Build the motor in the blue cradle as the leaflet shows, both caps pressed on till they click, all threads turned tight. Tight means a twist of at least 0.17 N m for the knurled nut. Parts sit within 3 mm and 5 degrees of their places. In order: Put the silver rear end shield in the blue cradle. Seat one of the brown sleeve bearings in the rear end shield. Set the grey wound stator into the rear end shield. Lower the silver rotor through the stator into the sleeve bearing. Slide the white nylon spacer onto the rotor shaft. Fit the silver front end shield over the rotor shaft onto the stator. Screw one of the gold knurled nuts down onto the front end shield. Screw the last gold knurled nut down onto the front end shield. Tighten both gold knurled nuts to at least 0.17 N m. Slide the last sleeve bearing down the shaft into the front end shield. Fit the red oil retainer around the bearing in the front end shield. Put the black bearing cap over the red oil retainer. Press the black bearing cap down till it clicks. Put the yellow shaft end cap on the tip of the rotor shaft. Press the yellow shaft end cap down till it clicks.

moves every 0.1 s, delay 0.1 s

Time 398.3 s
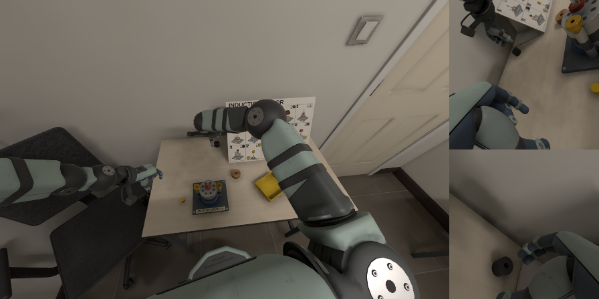C551 R488644383501600498519501598050t512508605i520570606m506570606r492534555e523561316 L434634318500600500447500415026t513487604i513434605m505464562r492466555e407528260 E484551

R509509513501504500500
hold
R501499499
hold
hold
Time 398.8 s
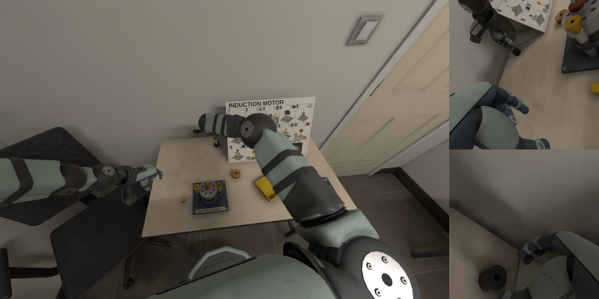C550 R491648388501600499524501597050t512508605i520570606m506570606r492534555e522566316 L434634318500600500447500415026t513487604i513434605m505464562r492466555e407528260 E484551

R498509498
R495519497
R496523497
R499518498
R501511498
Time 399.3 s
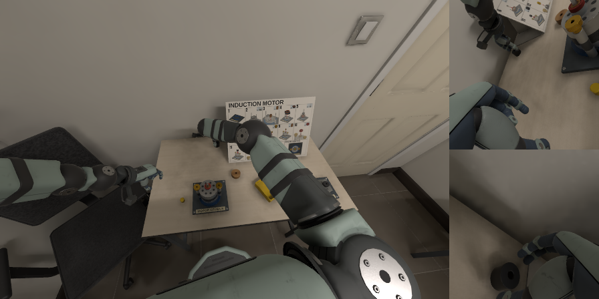C551 R490655388501600499524501597050t512508605i520570606m506570606r492534555e519573315 L434634318500600500447500415026t513487604i513434605m505464562r492466555e407528260 E484551

hold
hold
hold
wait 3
R502498498
hold
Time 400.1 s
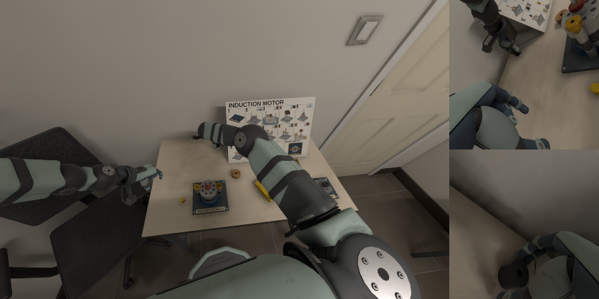C550 R489657388501600499524501597050t512508605i520570606m506570606r492534555e519574315 L434634318500600500447500415026t513487604i513434605m505464562r492466555e407528260 E484551

hold
hold
Rt500503500i500497500m500496500
Rt500505500i500496500m500494500
Ri500496500
Rt500504500i500495500m500494500
